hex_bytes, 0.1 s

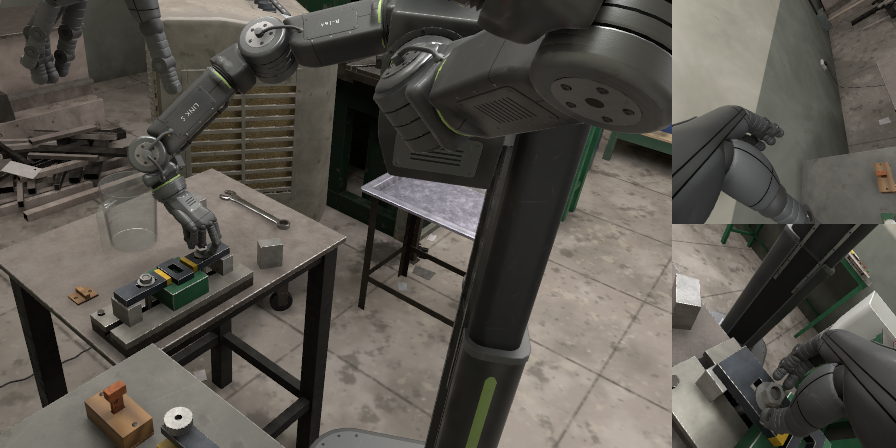R -208 662 961, 1 100 0, 92 -1 -39, 28, tips 12 19 105, 20 60 105, 5 59 105, -9 34 55, -18 33 50. L -170 167 485, 0 100 0, 99 0 -17, 81, tips 13 10 103, 18 -89 104, 3 -90 105, -11 -90 102, -24 -88 86. Base. Camera 1548, 4 52 85, 100 -8 0

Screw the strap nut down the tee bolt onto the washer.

8008008008067F576FB1780182D8008007D48038077E6807800800800800800800800800800800800800000800800800800800800800800800800800800800800800800800800
